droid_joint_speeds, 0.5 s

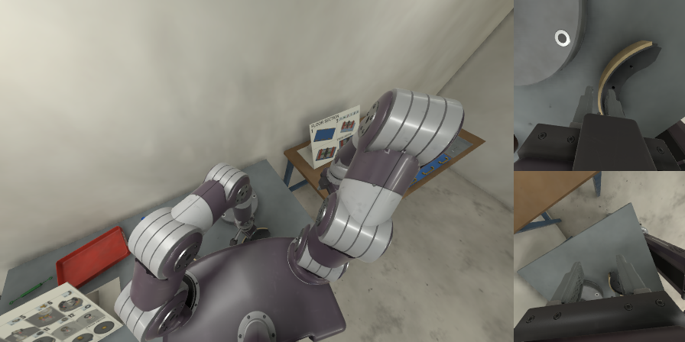R joints 40 4 21 128 0 27 -125, 262 -361 311, 0 0 -100, -100 8 0, 54. L joints -47 39 49 91 -28 1 21, 264 -31 72, 0 0 -100, -81 -59 -1, 22. Torso joints 909. Base. Camera 13 -20 916, 57 -14 -81, -25 -97 0

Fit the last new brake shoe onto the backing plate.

[0.00, 0.00, 0.00, 0.00, 0.00, 0.00, 0.00, 0.42, -0.03, 0.08, 0.25, -0.34, -0.04, -0.01, -0.06, 0.76, 0.000, 0.000, 0.000, 0.000]
